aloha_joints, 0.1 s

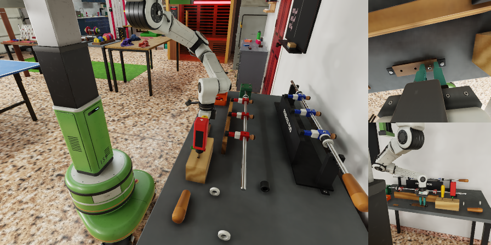R joints -72 70 128 121 -52 -71 -62, 575 30 845, 0 0 -100, 0 -100 0, 22. Torso joints 544. Base. Camera 693 -782 1366, -23 83 -50, 96 26 0
[-1.252, 1.224, 2.229, 2.105, -0.906, -1.246, -1.083, 0.23, 0.544, 0.000, 0.000, 0.000]

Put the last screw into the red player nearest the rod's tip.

[-1.252, 1.224, 2.229, 2.104, -0.906, -1.245, -1.082, 0.07, 0.544, 0.000, 0.000, 0.000]
